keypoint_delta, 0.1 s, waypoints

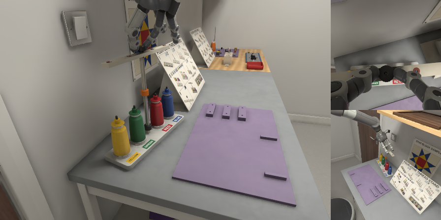R -72 79 609, -41 86 31, 62 1 79, 23, tips 0 -23 177, 30 126 156, 0 23 179, -30 126 155. Base. Camera 404, -2 44 90, 100 4 0

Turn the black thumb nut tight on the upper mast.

R474500480548499560547498517t500502499i500499501m500497499 B500500500
